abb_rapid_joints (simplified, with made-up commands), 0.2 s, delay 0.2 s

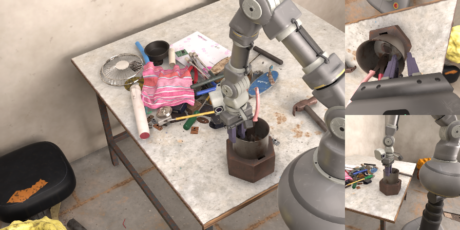R joints -64 43 -3 127 1 11 16, 214 323 875, 3 -2 -100, -71 71 -3, 26. Torso joints 195. Camera -1004 129 2104, 70 24 -67, 25 -97 -8
MoveAbsJ [-64.2,42.9,-3.0,126.8,0.7,10.7,16.4], v10, fine, tool0;
g_MoveTo 25.6;
Set_torso [195.2];

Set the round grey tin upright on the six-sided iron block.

MoveAbsJ [-70.5,30.4,-4.5,126.1,1.0,24.2,20.7], v300, fine, tool0;
